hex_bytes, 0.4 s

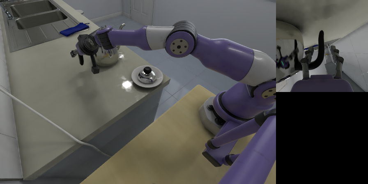R -264 295 447, -65 59 48, -71 -24 -66, 50. Camera 385, 0 79 61, 100 0 0

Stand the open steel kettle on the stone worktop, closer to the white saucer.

7F77FD82E80080080062E
